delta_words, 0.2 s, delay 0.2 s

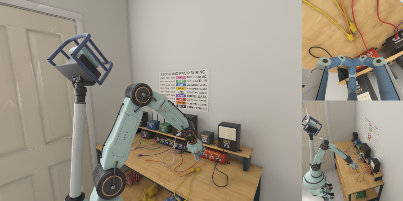R 274 504 892, 35 86 38, 22 -47 86, 0, tips 0 -8 133, 6 3 134, -7 3 134. Base. Camera 628, -1 15 99, 100 5 0

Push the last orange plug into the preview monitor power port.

R left 4 up 4 near 5 tipaway 0t500503498i495497496m506497496 B500500500
